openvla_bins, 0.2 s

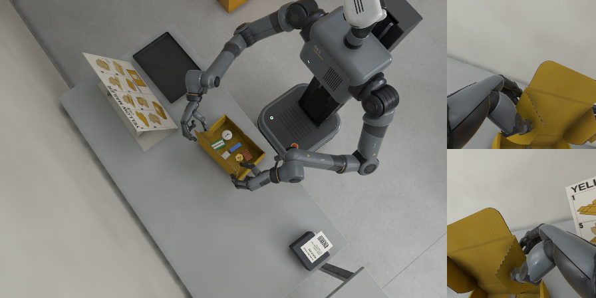R -99 -62 1367, 49 81 33, -83 55 -13, 42, tips 17 17 124, 26 75 125, 6 75 124, -13 40 67. L 60 90 1326, -72 -37 59, 58 -79 20, 42, tips 17 -16 123, 26 -75 125, 6 -75 125, -13 -40 67. Base. Camera 1511, 0 -22 -97

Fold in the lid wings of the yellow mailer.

129 132 126 128 124 113 110 128 129 128 128 128 128 128 128 128 128 128 128 124 127 127 127 130 143 111 128 128 128 128 128 128 128 128 128 128 128 128 128 128 128
